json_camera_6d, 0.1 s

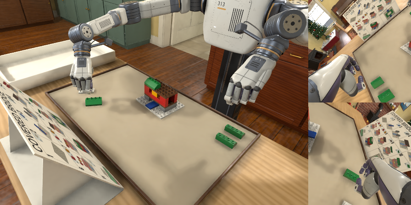R -254 -43 830, -2 81 59, 13 59 -80, 6, tips 17 32 106, 18 62 107, 6 43 74, -10 40 66, -22 39 59. L 233 -1 593, 0 79 61, 76 -39 51, 8, tips 18 -31 107, 18 -64 108, 6 -44 74, -10 -40 66, -22 -39 60. Base. Camera 519, 3 -81 -59
{"right": {"position": [-0.254, -0.043, 0.830], "rotation": [0.992, -0.057, 0.115, 0.126, 0.590, -0.797], "gripper": 0.006, "thumb": [0.017, 0.032, 0.106], "index": [0.018, 0.062, 0.107], "middle": [0.006, 0.043, 0.074], "ring": [-0.010, 0.040, 0.066], "little": [-0.022, 0.039, 0.059]}, "left": {"position": [0.233, -0.001, 0.593], "rotation": [-0.647, -0.464, 0.604, 0.762, -0.393, 0.515], "gripper": 0.008, "thumb": [0.018, -0.031, 0.107], "index": [0.018, -0.064, 0.108], "middle": [0.006, -0.044, 0.074], "ring": [-0.010, -0.040, 0.066], "little": [-0.022, -0.039, 0.060]}, "base": [0.000, 0.000, 0.000]}

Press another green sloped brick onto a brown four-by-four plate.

{"right": {"position": [-0.256, -0.032, 0.834], "rotation": [0.986, -0.075, 0.146, 0.162, 0.587, -0.793], "gripper": 0.007, "thumb": [0.017, 0.032, 0.107], "index": [0.018, 0.063, 0.107], "middle": [0.006, 0.044, 0.074], "ring": [-0.010, 0.040, 0.066], "little": [-0.021, 0.039, 0.060]}, "left": {"position": [0.263, 0.014, 0.568], "rotation": [-0.648, -0.461, 0.607, 0.762, -0.365, 0.535], "gripper": 0.008, "thumb": [0.018, -0.031, 0.106], "index": [0.018, -0.064, 0.108], "middle": [0.006, -0.044, 0.074], "ring": [-0.010, -0.040, 0.066], "little": [-0.021, -0.039, 0.060]}, "base": [0.000, 0.000, 0.000]}
